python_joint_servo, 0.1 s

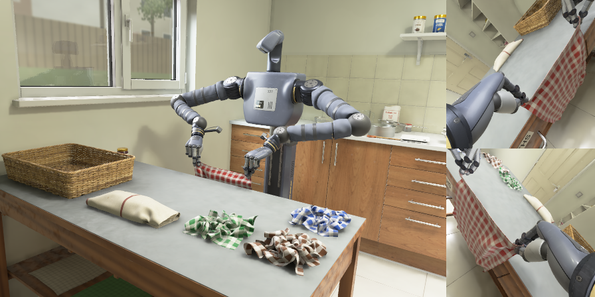R joints 54 63 -86 126 17 -43 60, 463 -160 63, 18 10 -98, 86 47 21, 0, tips 15 44 124, 25 51 126, 6 47 126, -10 42 56, -22 42 51. L joints 55 57 -88 126 16 -49 63, 462 128 63, 18 -9 -98, -86 47 -20, 0, tips 12 -47 122, 23 -43 123, 7 -53 129, -10 -43 56, -22 -42 51. Torso joints 710. Base. Camera 1664 813 463, -81 -55 -21, -57 82 4
right.servo_j([0.938, 1.091, -1.505, 2.195, 0.302, -0.754, 1.049])
right.gripper.move(0.000)
right.move_thumb(0.015, 0.044, 0.124)
right.move_index(0.025, 0.051, 0.126)
right.move_middle(0.006, 0.047, 0.126)
right.move_ring(-0.010, 0.042, 0.056)
right.move_little(-0.022, 0.042, 0.051)
left.servo_j([0.961, 0.992, -1.527, 2.197, 0.279, -0.856, 1.096])
left.gripper.move(0.000)
left.move_thumb(0.012, -0.047, 0.122)
left.move_index(0.023, -0.043, 0.123)
left.move_middle(0.007, -0.053, 0.129)
left.move_ring(-0.010, -0.043, 0.056)
left.move_little(-0.022, -0.042, 0.051)
torso.move(0.710)
base.move(0.000, 0.000, 0.000)

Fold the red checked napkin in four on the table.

right.servo_j([0.960, 1.060, -1.500, 2.130, 0.340, -0.737, 1.020])
right.move_thumb(0.021, 0.080, 0.102)
right.move_index(0.017, 0.030, 0.116)
right.move_middle(0.004, 0.029, 0.113)
right.move_ring(-0.010, 0.043, 0.056)
left.servo_j([0.972, 0.968, -1.516, 2.133, 0.297, -0.824, 1.078])
left.move_thumb(0.020, -0.078, 0.104)
left.move_index(0.017, -0.029, 0.115)
left.move_middle(0.003, -0.028, 0.113)
left.move_little(-0.021, -0.042, 0.051)
